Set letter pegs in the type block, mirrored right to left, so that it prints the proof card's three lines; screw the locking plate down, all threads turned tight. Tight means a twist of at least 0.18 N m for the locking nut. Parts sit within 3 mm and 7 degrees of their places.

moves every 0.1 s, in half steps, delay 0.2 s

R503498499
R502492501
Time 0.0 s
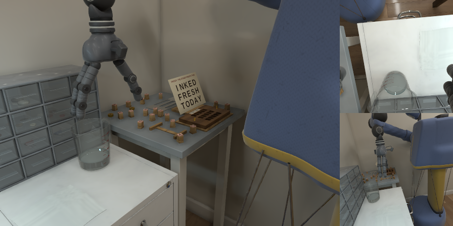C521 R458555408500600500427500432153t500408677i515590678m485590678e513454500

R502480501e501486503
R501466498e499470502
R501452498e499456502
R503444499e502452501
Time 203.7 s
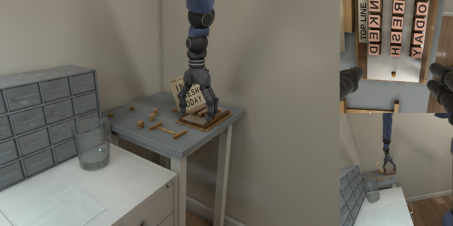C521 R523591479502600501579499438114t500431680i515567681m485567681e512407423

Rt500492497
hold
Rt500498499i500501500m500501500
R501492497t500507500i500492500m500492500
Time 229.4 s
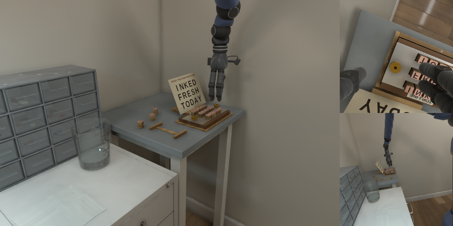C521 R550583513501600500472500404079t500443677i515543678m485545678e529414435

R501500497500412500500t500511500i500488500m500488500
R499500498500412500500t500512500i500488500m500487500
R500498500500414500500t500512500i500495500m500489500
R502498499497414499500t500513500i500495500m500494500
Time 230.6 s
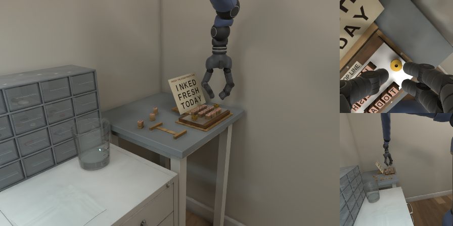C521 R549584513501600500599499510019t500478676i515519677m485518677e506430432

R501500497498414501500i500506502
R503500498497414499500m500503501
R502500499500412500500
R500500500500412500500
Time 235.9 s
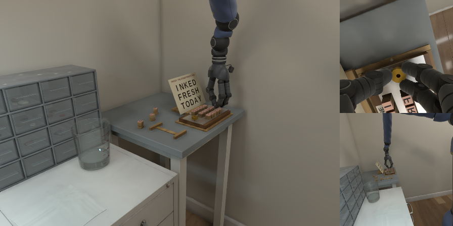C521 R549594514500600500529500404012t500482676i515517678m485516678e521427439

R505494497501606502500
R504496495501606502500
R504496495500608500500e549494513
R503496493500612500500
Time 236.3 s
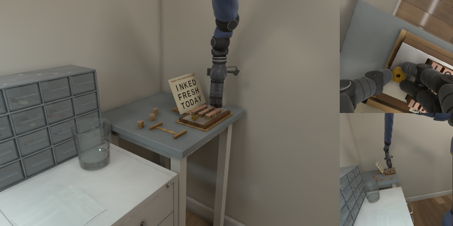C521 R550594514500600500461500408012t500482676i515517678m485516678e529423440

R501496494502612499500
R501496494502612499500
R500496493500612500500e559500514
R500496493501612502500
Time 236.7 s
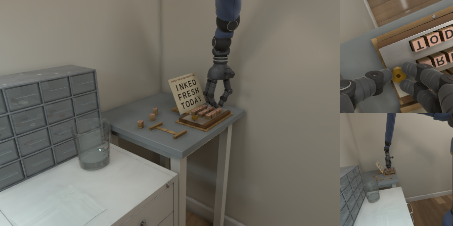C521 R550594514500600500406500466012t500483676i515517677m485516678e541418441

R498496494502612499500
R497496495502612499500e559510514
R497496495501612502500m500492497
R497496495501612502500e562518514
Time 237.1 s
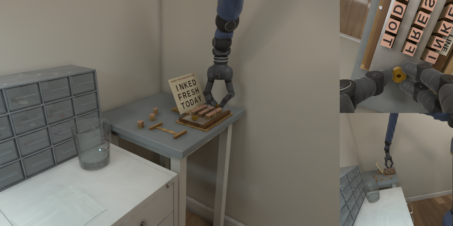C521 R550594513500600500412500547012t500483676i515517678m485517678e555416443

R498496497500602500500
R498496497500562500500
hold
R499496498502502499500t500507497i500495498m500493497
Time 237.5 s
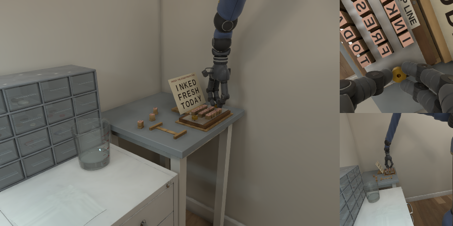C521 R550594513499600500473500596012t500483676i515517678m485517678e570416444

Rt500506498m500494497
Ri500496499
hold
Rm500495498
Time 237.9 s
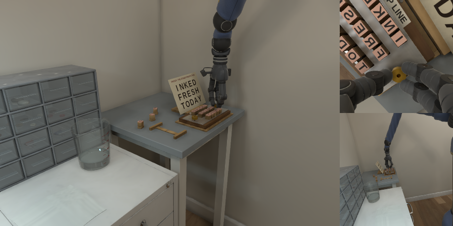C521 R550594513500600500482500598012t500483676i515517677m485516678e571417444

R499496498
R498494497
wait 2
Rt500506498
R499498498t500503499i500498499m500498499
R501498497500498500500t500499500i500501500m500501500e508520509
Rt500498500i500502500m500502500e517522511
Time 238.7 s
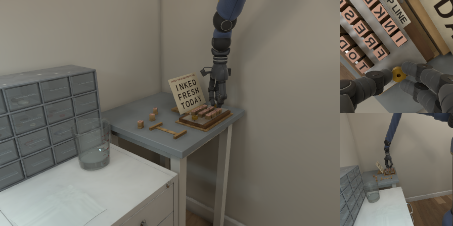C521 R550594513500600500482499598012t500483676i515517678m485517677e571416444

R501498497500494500500t500497500i500503500m500503500e514520510
R499492498500482500500t500497500i500503500m500503500
R499486498500466500500
R502484499499434498500t500498500i500501500m500501500
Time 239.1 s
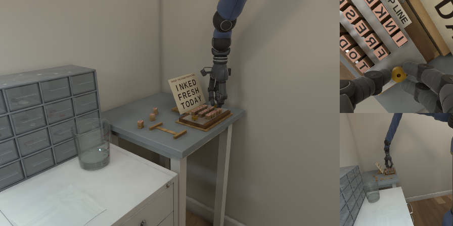C521 R550594513499600500479500598016t500481676i515519678m485519678e575417444

R501486497499402498500
R502492499500390500500
R501494502500388500500t500499500m500501500e422510499
R501496502500386500500
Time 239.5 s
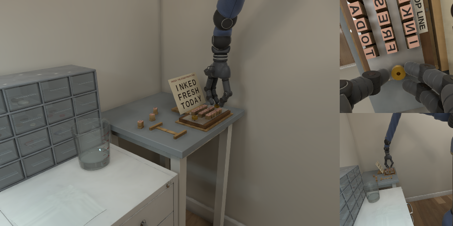C521 R550592513500600500437500578021t500478676i515521678m485521678e567414443

R500498500499388498500
R501496502497388499500
R500498500498386501500e429530501
R501496502500386500500
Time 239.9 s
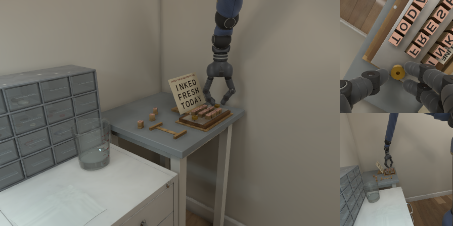C521 R550591513500600500400500506022t500477676i515521678m485522678e552414441

R500498500500388500500
R496496501498388501500
R497498499498390501500
R499498498500392500500
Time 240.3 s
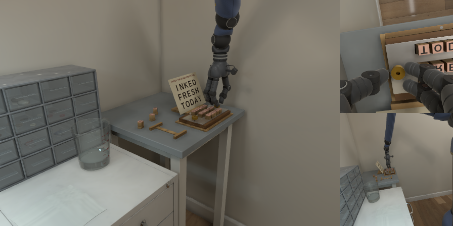C521 R550591514500600500437500422022t500477676i515521678m485522678e534419439

R498498497500392500500
R498498497500392500500e447542499
R497496499500394500500
R498498497497394499500
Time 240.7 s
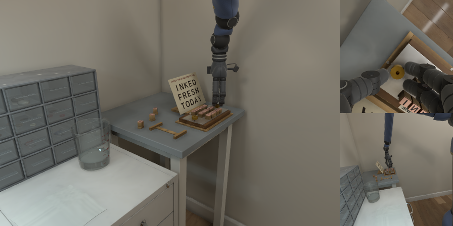C521 R549592514500600500503500400022t500477676i515521678m485522678e526422438

R499498496498394501500
R501498497500396500500
R501496497500398500500
R499496496498396501500
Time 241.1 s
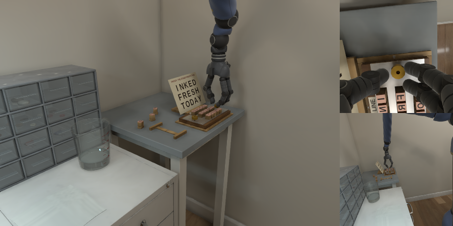C521 R549592514501600500573499432022t500477676i515521678m485522678e516428437

R499498496498396501500
R502498496500396500500
R501498497500398500500
R502498496499398498500
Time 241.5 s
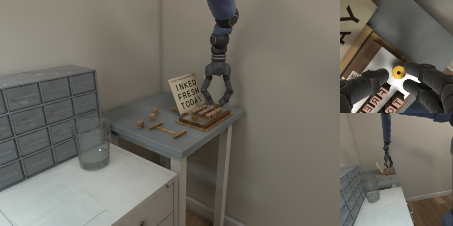C521 R549592513500600500600500502022t500477676i515521678m485522678e509434435

R504498495499398498500
R502498496498398501500
R503498498498398501500
R503498498497396499500
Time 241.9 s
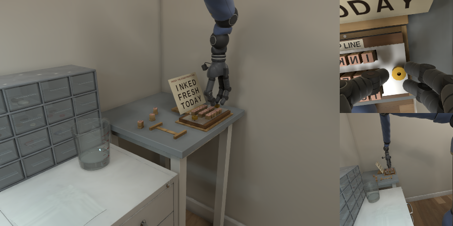C521 R549592513501600501570499571022t500477676i515521678m485522678e503439434

R503498498499400498500
R503500498500404500500
R506504498498420501500
R504508499498438501500
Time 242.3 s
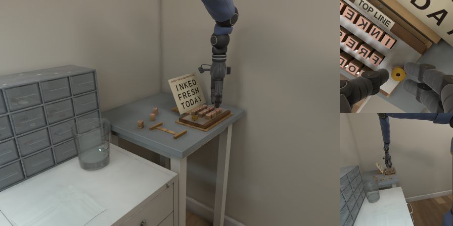C521 R549592513500600500493500600022t500477676i515521678m485522678e498446433

R503510498500464500500
R501508497500484500500
R502502499
hold
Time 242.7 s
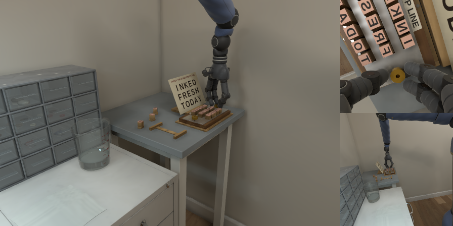C521 R550594513500600500457500590022t500477676i515521678m485522678e498449434

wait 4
R502498499
hold
hold
hold
R506492498
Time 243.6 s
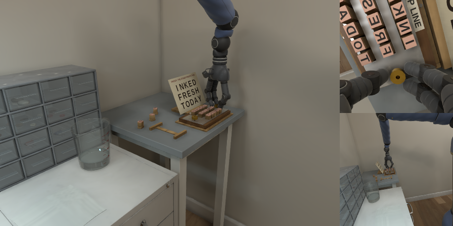C521 R550595513500600500455500589022t500477676i515521678m485522678e498449434

R506490498
hold
R503500498
hold
hold
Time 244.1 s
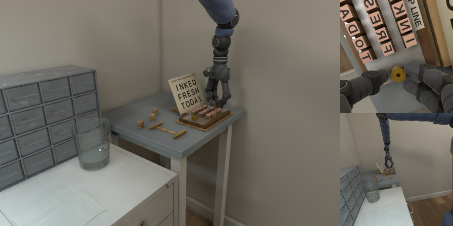C521 R550594513500600500455500589022t500477676i515521678m485522678e498449434

hold
Rt500504500i500496500m500497500
R499496498500502500500i500495500m500496500
R499496498500508500500t500505500i500495500
R502498499500520500500t500504500i500501500m500496500e503512505
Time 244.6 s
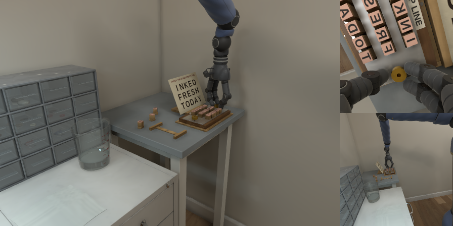C521 R551594513500600500455500589021t500478676i515521678m485521678e498449434

R502498499500542500500t500501500i500499500m500501500
R499498498500564500500t500504498i500495498m500498499
R499496498501584502500t500507497i500491497m500495498
R500496500503596501500t500510496i500491497m500493498
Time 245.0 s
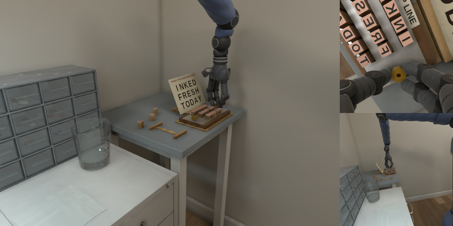C521 R550594513500600500471500596015t500481677i515520679m485518678e498449434

R500496500503600501500
R500496500500600500500t500510496m500494498
R500496500500602500500
R500496500503602501500
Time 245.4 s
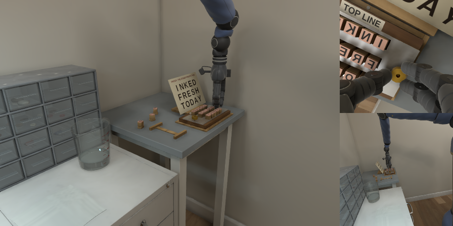C521 R550594513500600500537500593012t500482676i515516678m485516677e501444435

R500496500503600501500
R501496502501602502500
R503496501501602502500
R503496501502602499500
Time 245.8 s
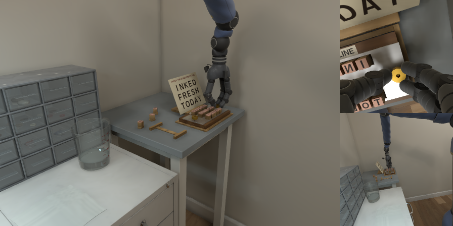C521 R549594513500600500590500543012t500482676i515516678m485516677e506439436

R503496501502602499500
R504496502500602500500
R506496501501604502500e532492512
R506496501503606501500
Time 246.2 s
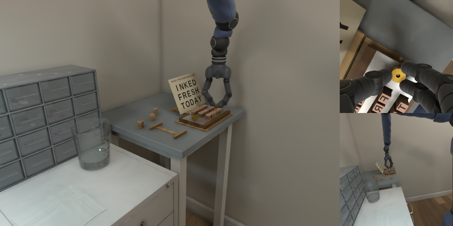C521 R549594514500600500592500460012t500482676i515516678m485516677e514432437

R504496499502606499500
R504496499500606500500
R506496498500604500500
R506496498502608499500
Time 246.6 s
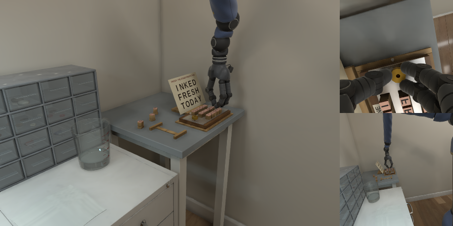C521 R549594514500600500545500411012t500482676i515516678m485516677e519428438

R506496498502608499500
R505496497500610500500
R505496497500612500500e549494513
R505496497502612499500
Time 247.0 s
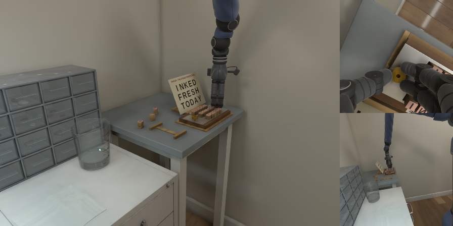C521 R550594514500600500469500405011t500483676i515516678m485517677e529423440

R504496495502612499500
R503496493503612501500
R504498495501610502500m500491497
R502498496500610500500e558506515
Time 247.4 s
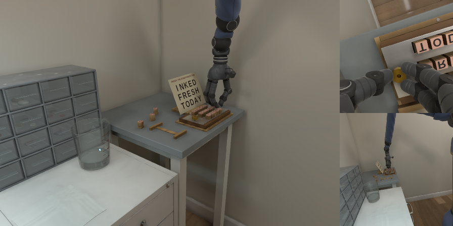C521 R551594514500600500405500469011t500484675i515516678m485518678e545417442

R499498496500610500500
R499496496502610499500
R501496497502610499500
R499498498502612499500e559520514
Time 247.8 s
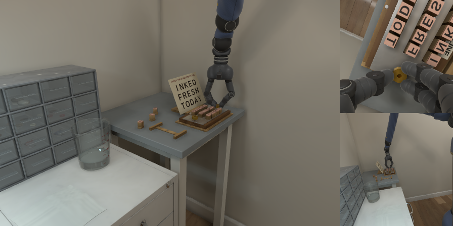C521 R551594513500600500408500540011t500485675i515517678m485518678e556416443

R499498498502610499500
R501498497500578500500
R502498499500534500500
Rt500506498i500491497
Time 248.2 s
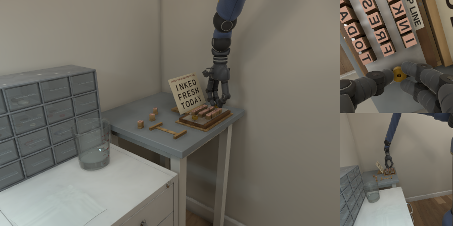C521 R550594513500600500467500594010t500485675i515517678m485517678e571417444

R502498499502500499500
hold
R501496497500500500500
hold
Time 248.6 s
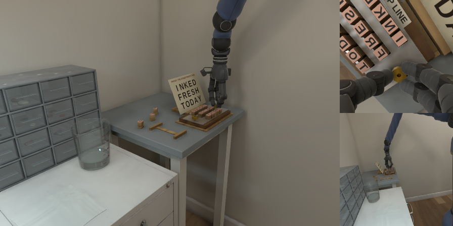C521 R550594513500600500482500598010t500484675i515517678m485517678e574417445

hold
R501498497t500504499i500494498m500495498
Rt500501500i500497499m500498499
Rt500501500i500498500m500499500
R503500498t500501500i500499500m500499500e504520509
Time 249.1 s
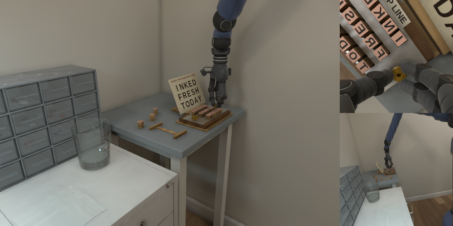C521 R550594513500600499482500598009t500484675i515516678m485516677e575417445

R503502498502498499500t500499500i500501500m500501500e512522511
R502500499502496499500t500497500i500502500m500503500e514522510
R502496499500488500500t500496500i500503500m500504500e500516507
R502490499500474500500
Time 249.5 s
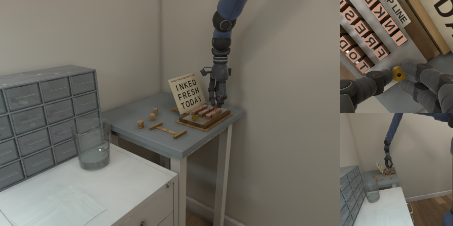C521 R550594513500600500482500598012t500483676i515518678m485517677e577418445

R502484499500448500500m500501500
R500484500500416500500i500500499
R500488500499394498500t500499500
R500494500499388498500t500498500i500501500m500501500
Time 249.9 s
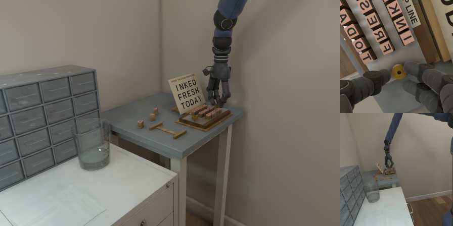C521 R551592513500600500455500589018t500480676i515521678m485520677e576416444

R500496500500386500500e419510501
R501496502500386500500
R500496500500388500500
R500496500498388501500t500499501
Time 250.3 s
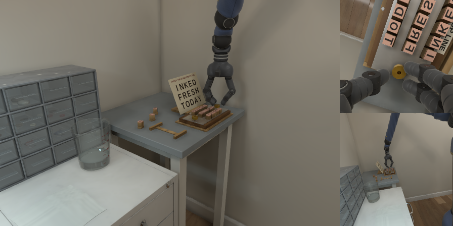C521 R551591513500600500404500527021t500478676i515521678m485521677e561414442

R500498500497388499500m500500501
R498498501500388500500e428532500
R498498501500388500500
R498496501500388500500
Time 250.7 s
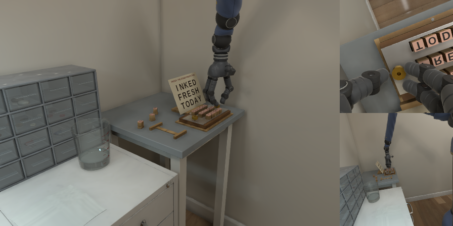C521 R551592514500600500422500438022t500477677i515521678m485521678e542416440

R497496499498388501500
R499498498498388501500
R498498497500390500500
R498498497500392500500
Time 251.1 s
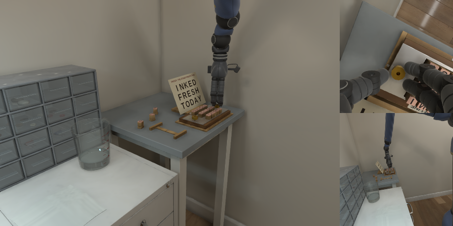C521 R550591514500600500483500401022t500477677i515521678m485521678e532420439

R498496497500394500500
R498496497498394501500
R499498496498392501500
R501498497500392500500
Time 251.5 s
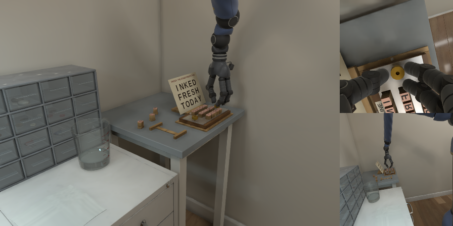C521 R549591514500600500567500426022t500477677i515521678m485521678e519426437

R501498497500394500500
R499498496499396498500
R501498494500398500500
R499496496498398501500
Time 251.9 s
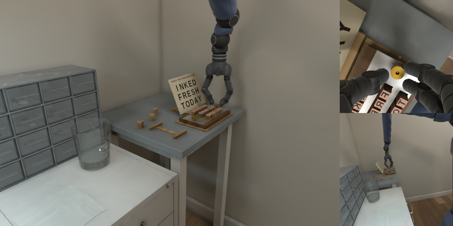C521 R549592514500600500599500486022t500477677i515521678m485521678e513430436

R503496498498398501500
R503498498500396500500
R504498495499398498500
R504498495499398498500
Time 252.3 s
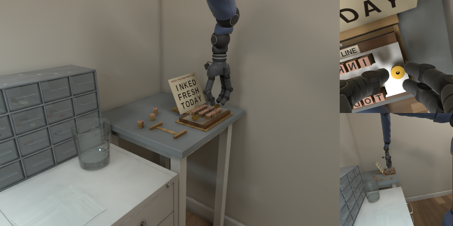C521 R549591513500600500581500558022t500477677i515521678m485521678e507436435

R503498498498396501500
R504498499498400501500
R503498498500402500500
R503502498500414500500
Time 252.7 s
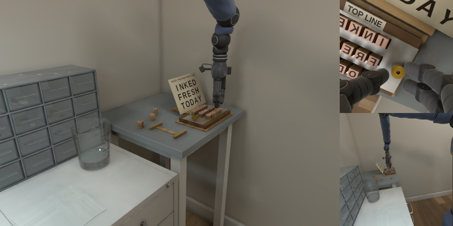C521 R550592513500600500509500600022t500477677i515521678m485521678e501443434

R504508499499430498500
R502512499497456499500e496536508
R503508498500480500500e498534508
R502504499e503522508
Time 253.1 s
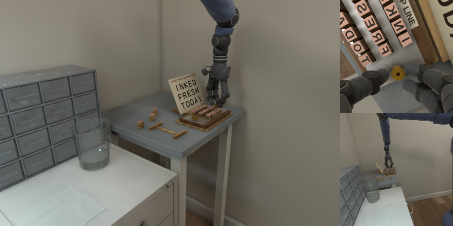C521 R550593513500600500461500592022t500477677i515521678m485521678e499446434

Re504514507
hold
hold
R503498498t500502500i500499500m500497500
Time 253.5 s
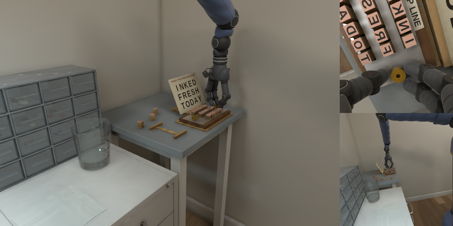C521 R550594513500600500457500590022t500477677i515521678m485521678e497450434

R504498499498502501500t500506500i500495500m500494500
R503498498498508501500
R502498499500520500500t500505500i500499500m500496500
R501498497500542500500t500503498i500498498m500497498
R501498497501564502500t500507496i500494497m500494497
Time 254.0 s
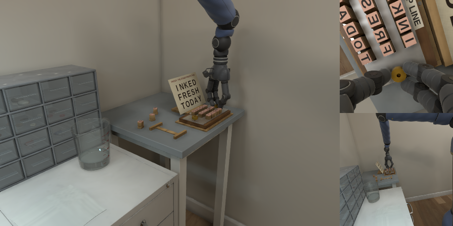C521 R551595513500600499459500591015t500481677i515519678m485517679e498450434

R500496500501582502500t500509495i500492497m500492496
R499496498500594500500
R500494500502598499500t500509497
R500494500503602501500
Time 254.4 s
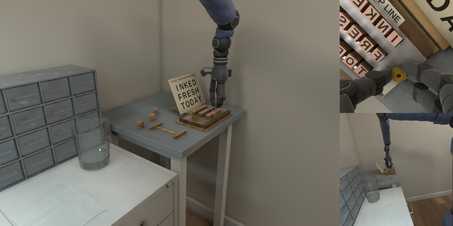C521 R550595513499600499502501600012t500482676i515518677m485516678e500447435

R500494500503604501500m500494498
R500496500500604500500
R501496502500602500500
R503496501503604501500
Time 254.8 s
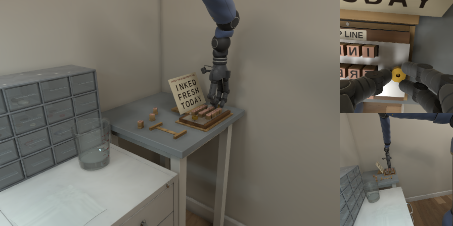C521 R550595513500600500576500565012t500482676i515517677m485515677e505441436

R503496501503604501500
R504494502502602499500
R504496502500602500500e527492511
R506496501503604501500
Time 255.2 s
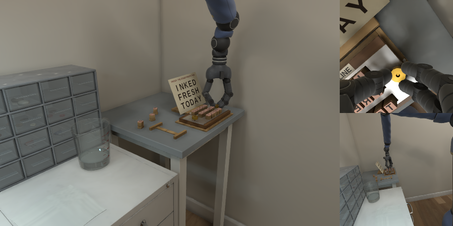C521 R549595513499600500600501494012t500482676i515517677m485515677e510435437

R506496501502604499500
R506496501500604500500
R507496500500604500500
R507496500502608499500
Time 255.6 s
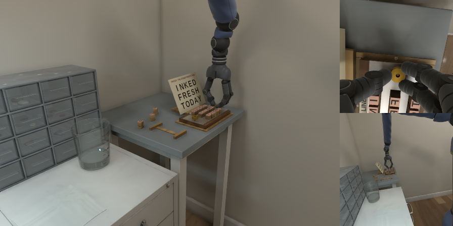C521 R549595514500600500575500433012t500482676i515516677m485515677e515431438

R507496500502608499500
R509496499502608499500
R508496497502606499500e541492511
R508496497502608499500e544494512
